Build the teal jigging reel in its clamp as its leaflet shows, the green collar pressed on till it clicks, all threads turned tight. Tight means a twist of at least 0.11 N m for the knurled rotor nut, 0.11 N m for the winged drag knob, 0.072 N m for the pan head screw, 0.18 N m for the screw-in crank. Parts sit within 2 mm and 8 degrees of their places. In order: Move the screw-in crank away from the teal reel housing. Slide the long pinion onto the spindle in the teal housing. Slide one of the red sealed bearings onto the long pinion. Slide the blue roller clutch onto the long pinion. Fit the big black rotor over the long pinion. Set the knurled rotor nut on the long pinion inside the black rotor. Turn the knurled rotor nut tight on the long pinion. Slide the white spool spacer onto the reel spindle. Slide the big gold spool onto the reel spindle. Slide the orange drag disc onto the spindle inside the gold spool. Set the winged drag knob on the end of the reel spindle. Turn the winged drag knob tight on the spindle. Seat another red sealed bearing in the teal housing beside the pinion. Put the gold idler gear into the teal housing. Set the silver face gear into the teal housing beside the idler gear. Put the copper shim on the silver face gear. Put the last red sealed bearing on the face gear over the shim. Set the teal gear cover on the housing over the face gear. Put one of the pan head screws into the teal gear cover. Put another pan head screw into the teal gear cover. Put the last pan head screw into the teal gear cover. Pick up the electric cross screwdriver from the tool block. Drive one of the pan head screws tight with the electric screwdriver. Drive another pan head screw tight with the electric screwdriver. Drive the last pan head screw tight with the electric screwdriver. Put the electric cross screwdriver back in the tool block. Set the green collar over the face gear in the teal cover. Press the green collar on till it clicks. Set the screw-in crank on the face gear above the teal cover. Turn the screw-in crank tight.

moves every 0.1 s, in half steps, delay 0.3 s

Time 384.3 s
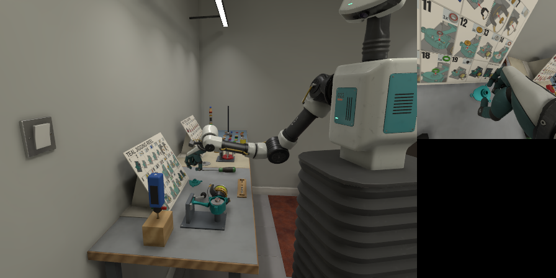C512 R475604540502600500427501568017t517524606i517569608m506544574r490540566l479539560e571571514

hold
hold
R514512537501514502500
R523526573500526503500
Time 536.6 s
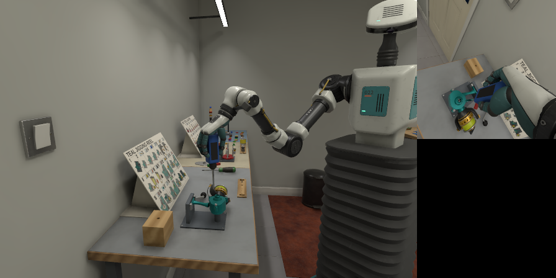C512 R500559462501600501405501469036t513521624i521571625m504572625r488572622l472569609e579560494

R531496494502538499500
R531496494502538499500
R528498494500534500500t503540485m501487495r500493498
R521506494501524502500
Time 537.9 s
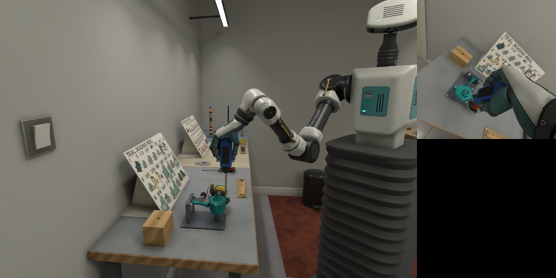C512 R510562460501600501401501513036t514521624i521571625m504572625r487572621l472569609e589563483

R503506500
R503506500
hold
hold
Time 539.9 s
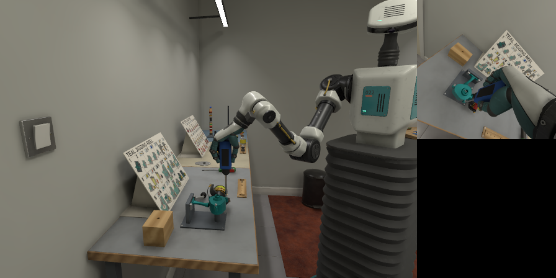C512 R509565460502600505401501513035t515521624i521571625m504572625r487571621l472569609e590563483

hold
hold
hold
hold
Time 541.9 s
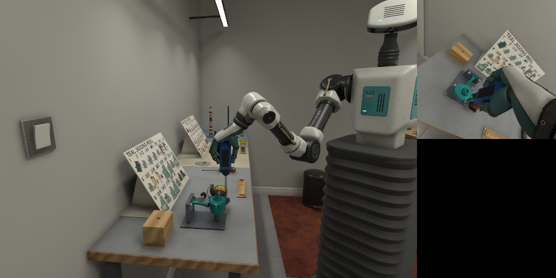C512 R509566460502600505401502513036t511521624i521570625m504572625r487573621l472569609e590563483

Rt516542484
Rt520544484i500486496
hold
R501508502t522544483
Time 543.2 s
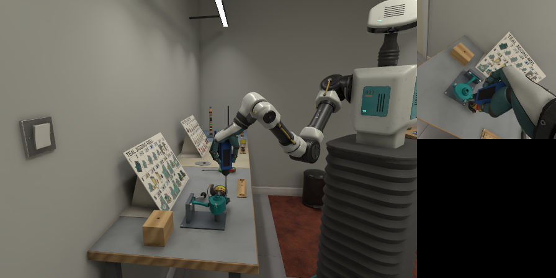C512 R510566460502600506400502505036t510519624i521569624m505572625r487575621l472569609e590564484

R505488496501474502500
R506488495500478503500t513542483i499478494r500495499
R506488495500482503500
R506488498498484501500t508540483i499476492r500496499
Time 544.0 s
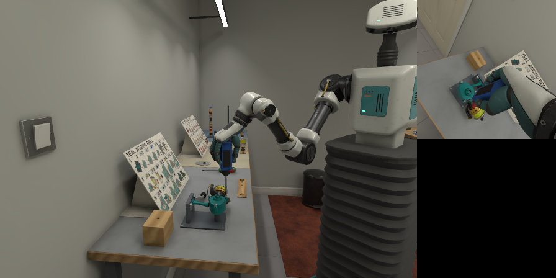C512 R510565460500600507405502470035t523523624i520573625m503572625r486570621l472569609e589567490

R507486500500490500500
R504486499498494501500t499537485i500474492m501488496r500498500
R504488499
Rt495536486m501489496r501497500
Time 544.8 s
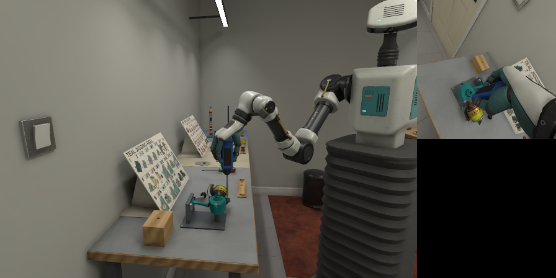C512 R511564460499600506408501461033t525524624i519573625m503570625r487566621l472569609e587567492

R504484499
R504470499t493537485i501475492
R495464491503508500500
R489470479503518500500t493537485
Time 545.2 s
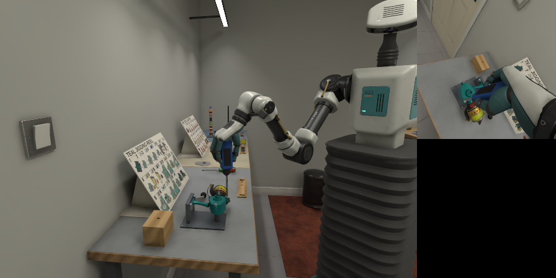C512 R511564460499600506408501461034t522523624i519573625m503571625r488567621l472569609e587567492

R482480466503530500500t494538485i499477493
R477488460504536502500
R471494456506540501500
R471494456506542501500
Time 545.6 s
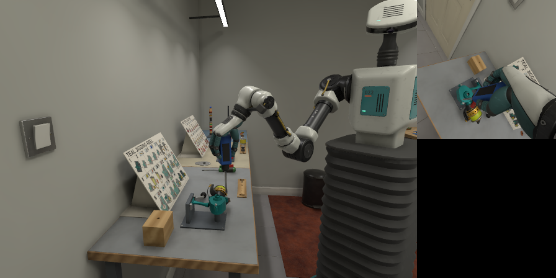C512 R508559457500600507404502471035t518522624i521572625m503571625r488569622l472569609e586562486

R471494459504542502500
R472496461504540502500
R481504469503530500500
R491514482501518502500t496539485i500478494r501492497
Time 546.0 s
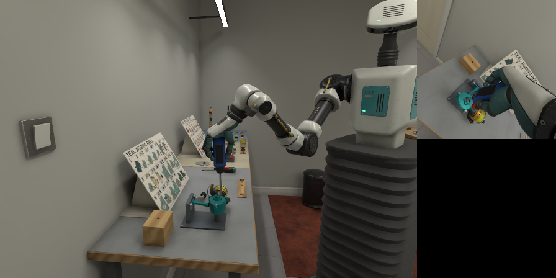C512 R502559449502599510400503499035t517522624i520572625m503571625r488569622l472569609e585553476

R500514493
hold
R503496500i499479494r500493498
hold
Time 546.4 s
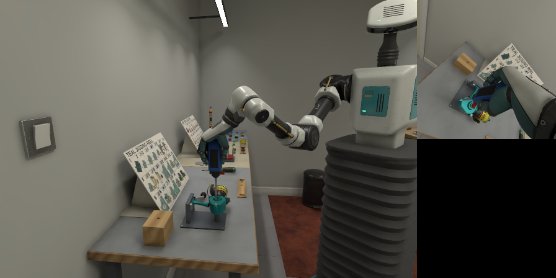C512 R499562444504599511401502514035t516521624i521571625m503572625r488570621l472569609e584548472

hold
R504500495503500500500
R504506492
R505508494
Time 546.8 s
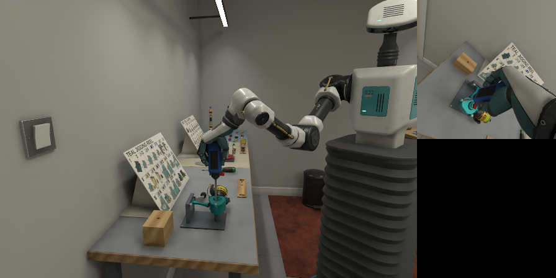C512 R499562444503599511401502514035t514521624i521571625m503572625r487571621l472569609e584548472

R504504499
R504504499
R504506499
hold
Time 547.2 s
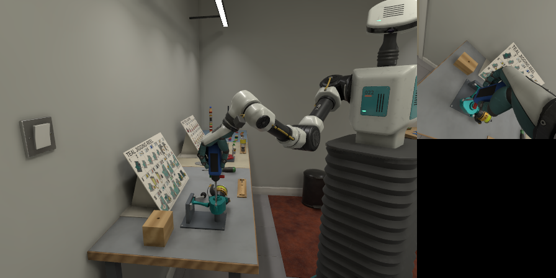C512 R499564443503599512401502514035t514521624i521571625m503572625r487571621l472569609e584549472

hold
Rt501539485i499480494m501488496
hold
hold
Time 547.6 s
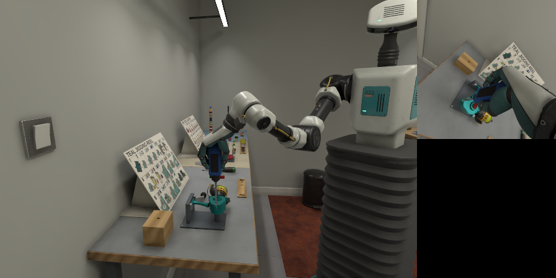C512 R499564443503599512401501514035t514521624i521571625m503572625r487571621l472569609e585549472

R503508500
R503510500
R504512502
hold
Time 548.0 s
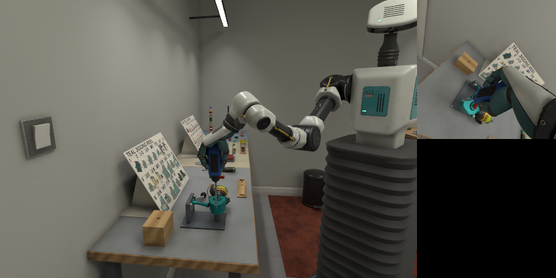C512 R499565443503599512401501514035t514521624i521571625m503572625r487571621l472569609e584549472

hold
hold
hold
Rt502539485r501492498
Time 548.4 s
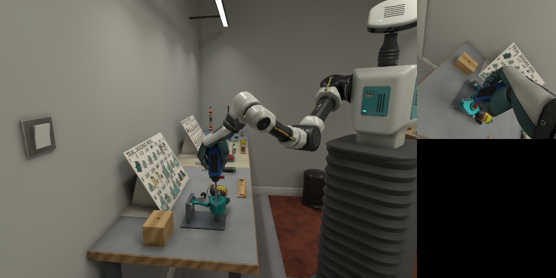C512 R499565443503599512401501514035t514521624i521571625m503572625r487571621l472569609e584549472

hold
hold
hold
hold
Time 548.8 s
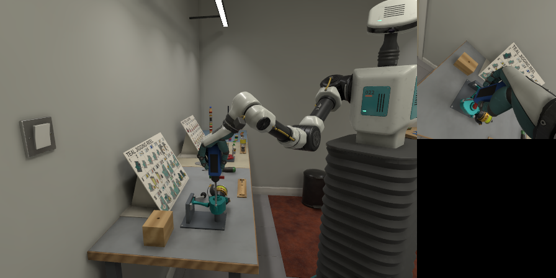C512 R499565443503599512401501514035t514521624i521571625m503572625r488571621l472569609e584549472

R506512501
hold
hold
hold
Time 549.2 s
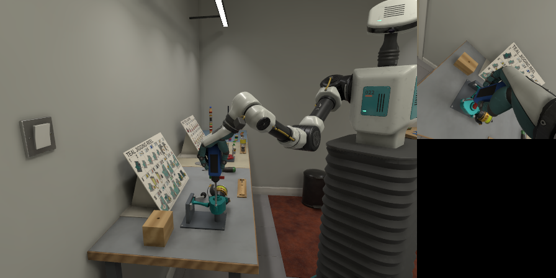C512 R499565443503599512401501514035t514521624i521571625m504572625r488571621l472569609e584549472

hold
Rt503539485r500492498
hold
hold
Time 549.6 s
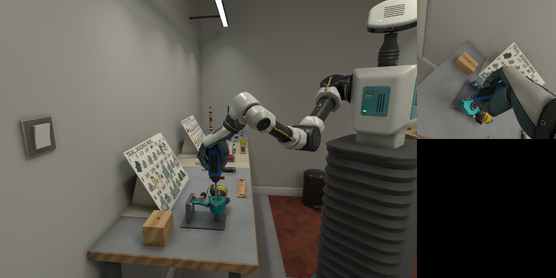C512 R499565443503599512401501514035t514521624i521571625m504572625r488571621l472569609e585549472

hold
hold
R503510500
hold
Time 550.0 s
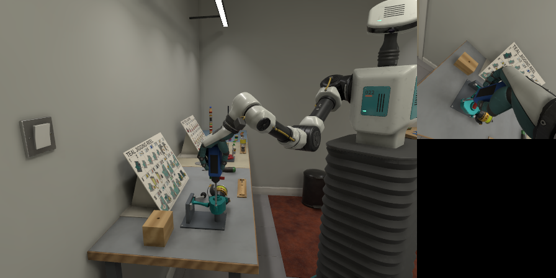C512 R499565443503599512401501514035t516521624i521571625m503572625r487570621l472569609e585549472

hold
hold
hold
hold
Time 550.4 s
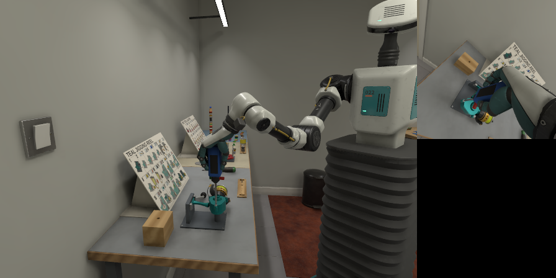C512 R499565443503599512401501514035t516521624i521571625m503572625r487570621l472569609e584549472

hold
hold
hold
hold
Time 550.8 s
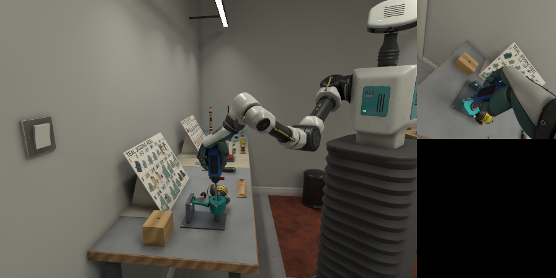C512 R499565443503599512401501514035t516521624i521571625m503572625r487570621l472569609e584549472

hold
hold
hold
hold
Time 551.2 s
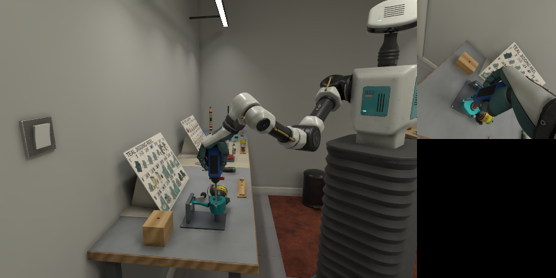C512 R499566443503599512401501514035t515521624i521571625m504572625r487570621l472569609e584549472

hold
R504508502
Rt507541485i500483496m501489497r500491497
Rt511542485i500485496m501490497r500491497l500498500
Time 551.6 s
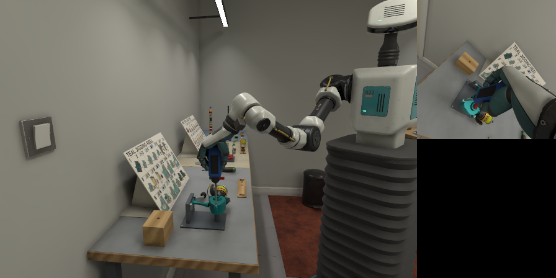C512 R499566443503599512401501513036t511520624i521570625m504572625r487572621l472569609e585549472

Rt514544485i499488497m500491498r500492498
Rt517544484m500492498r499492498l500499500
hold
Rt519544484l500501500
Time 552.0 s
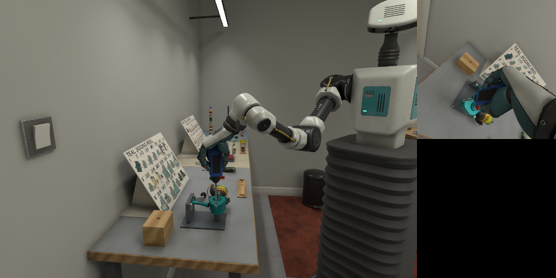C512 R499566443503599512401501512035t505518624i522566624m505571625r488574620l472568609e585549472

hold
Rt520545483r499492498
hold
Rt520545483l500499500
hold
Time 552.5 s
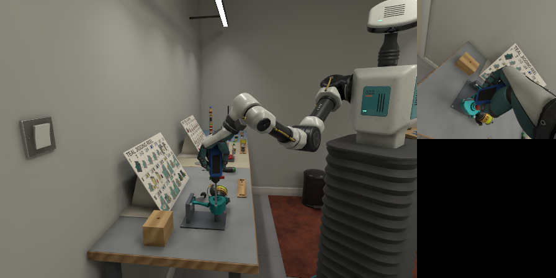C512 R499566443503599512401501511036t507518624i521567624m505571625r488574620l472569609e585549472

Rt521545482m499491497r498493499l499499500
R504504502
R504498502t521545482l500501500
R504494502500502500500
R504490502500498500500
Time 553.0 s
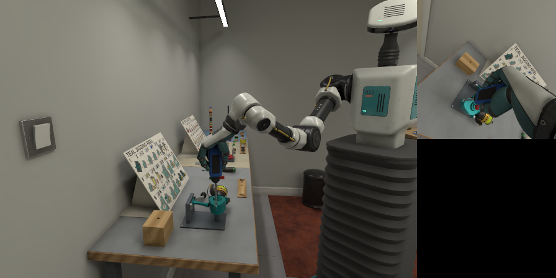C512 R499566443503599512401501511036t509519624i521568625m505572625r488575620l471568609e585549472

R504488502500496500500i499486496l501499500
R506486501501494502500
R506486501501492502500
R504486499501490502500t518543482i498483495m499489497r499492498l501500500
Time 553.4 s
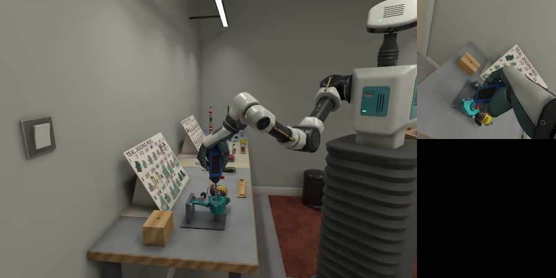C512 R499565443503599512400502507036t511520624i521569625m505572625r487574620l471568609e585550473

R504488499500492500500
R506488498500494500500
hold
hold
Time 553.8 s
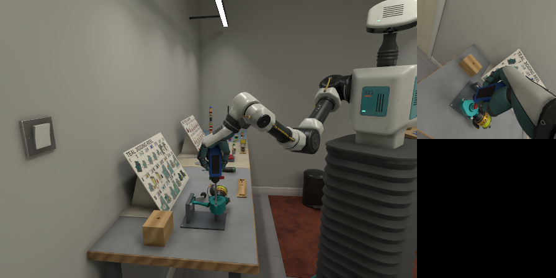C512 R500565443502599512400502497036t515521624i521571625m504572626r486573620l473568609e585552474

R503488498501504502500t514541483i499480494l500499500
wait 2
R504488499500498500500
R506486498500492500500t513541483r501493498l500501500
R506486498498490501500
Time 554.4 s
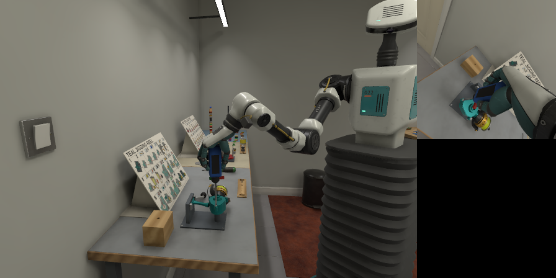C512 R500565443501599513400502494036t517521624i520572625m504572626r486573620l473567609e585552474

R506488498500490503500t510540483i500479494
hold
hold
R503488498500502500500t507539484i499478494r501494499l500499500
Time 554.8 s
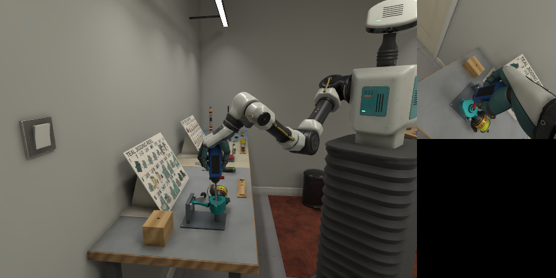C512 R500565443501599512401502487036t519521625i520572625m504572626r486571620l473568609e586553475

hold
hold
R504486499500508500500t505539484r501494498l500501500
R504486499500512500500
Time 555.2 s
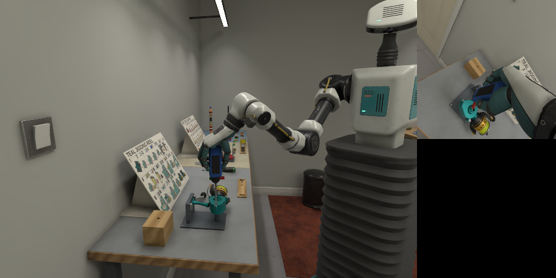C512 R500565443500599512401502484035t520522624i522572625m504572626r486570620l473567609e586554475

R503484500501512502500
R503482500501512502500
R503482500500512500500
R503480500500510500500
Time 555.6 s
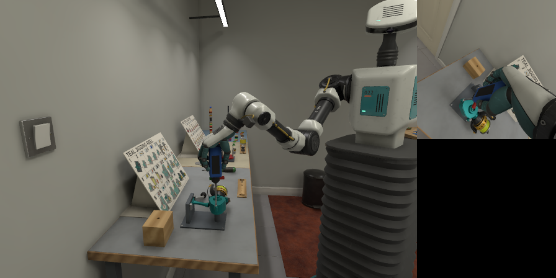C512 R500565443501599512401502489036t518522624i522572626m504572626r487571620l473568609e586553475

hold
R503478500t502541483i499478493m500488495r501497500l500499500
hold
hold
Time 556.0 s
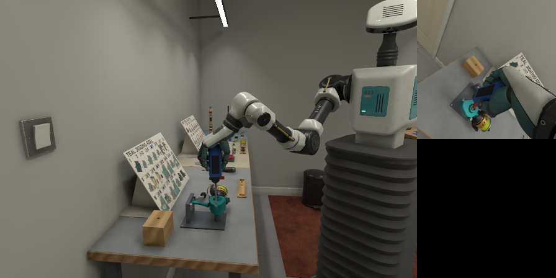C512 R500565443501599512400502493036t517521625i522572626m504572626r487572620l473568609e586552474

R513480497500504507500
R522480496501502512500
R513480497501502504500
R496498501500500490500
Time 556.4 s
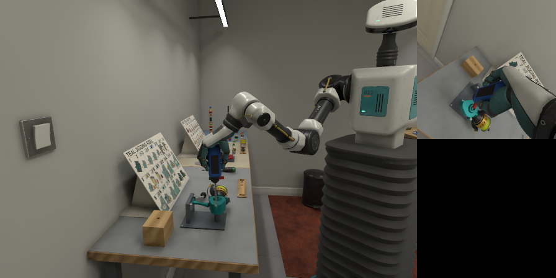C512 R500565443500599513400501494035t515522624i523572626m504573626r487574621l472567609e586553474

R477506503499500483500
R475504504499500483500
R496500501501500494500
R517494499500500507500t501539484i498478493l500501500
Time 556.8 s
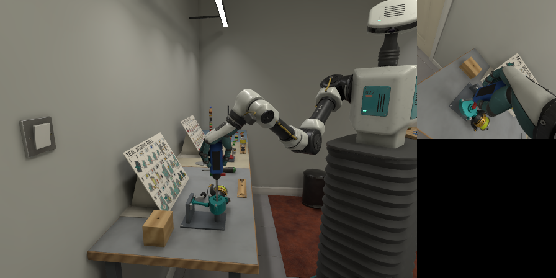C512 R499563443502599512400502494035t517523624i523572625m503573626r487572621l472567609e584550474

R525494496502500509500
R514492499
R504494499501500502500
hold
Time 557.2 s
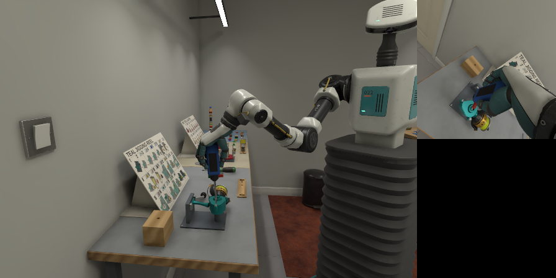C512 R500563443502599512400502494035t517523624i522572625m503573626r487572621l472568609e585551474

hold
hold
hold
hold
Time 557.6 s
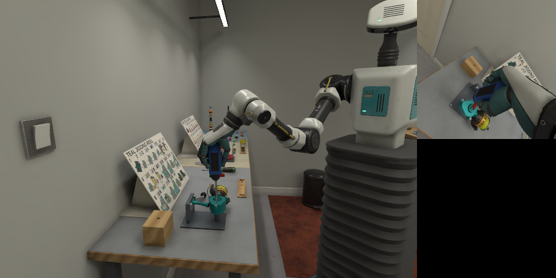C512 R500563443501599512400502494035t517523624i522572625m503573626r487572621l472568609e585551474

hold
R504494499
Rt500539484l500499500
hold
hold
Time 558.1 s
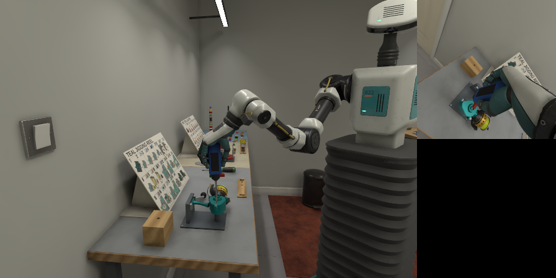C512 R500563443501599512400502494035t517523624i522572625m503573626r487572621l472568609e585551474

R504480502
R501466512500504500500m502487496l500501500
R490468543500514503500
R482484575501522504500
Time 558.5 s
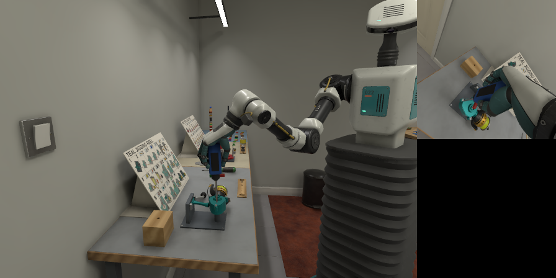C512 R500563443501599512400502494035t516523624i522572625m503573626r487573621l472567609e585551474

R477496591501526504500
R479498581501524504500
R489508551
R497518520501506502500
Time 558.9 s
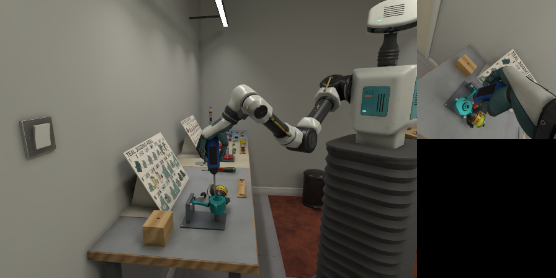C512 R497559453501599512400500504035t515523624i522572625m504573626r487573621l472568609e581552479

R504514502
R503502498
hold
hold
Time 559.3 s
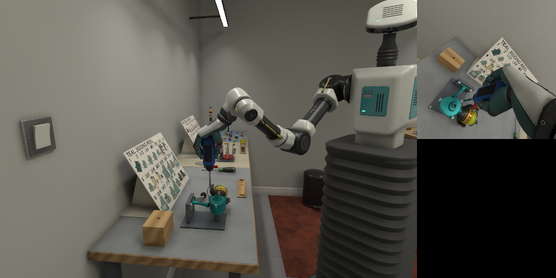C512 R494562462500599512401499513035t515523624i522572625m504573626r487573621l472568609e580555483

hold
hold
R504500502
R505506504
R505508504498500501500
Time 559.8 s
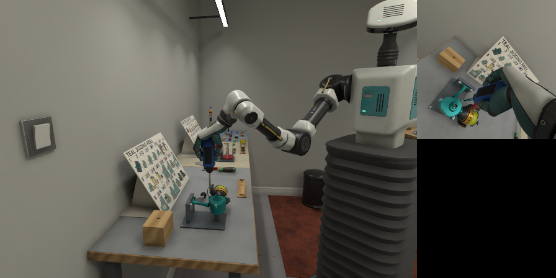C512 R494563462500599512401499513035t515523624i522572625m504573626r487573621l472568609e580555483

R503504500
R503504498
R504504499
R504506499
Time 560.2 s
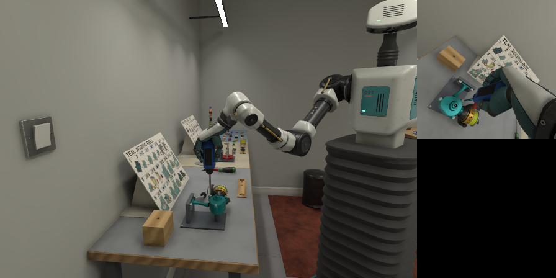C512 R495565463500599512401499514035t515523624i522572625m504573626r487573621l472568609e581557484

hold
hold
R503506500
R503508500
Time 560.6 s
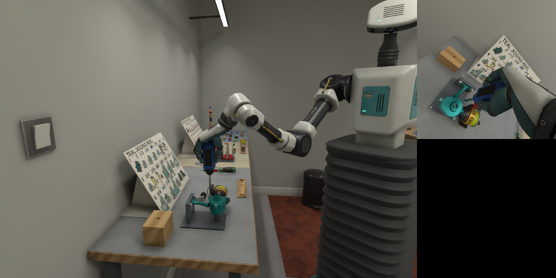C512 R495565462499599511401498514035t515523624i522572625m504573626r487573621l472568609e581557484

hold
R504510499
hold
hold
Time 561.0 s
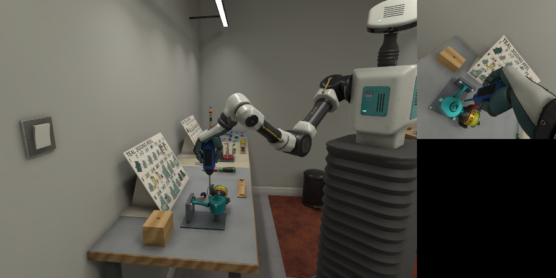C512 R495565462500599511401498514035t515523624i522572625m504573626r487573621l472568609e581557484

hold
Rt504539484i498480494m500487496l500499500
hold
hold
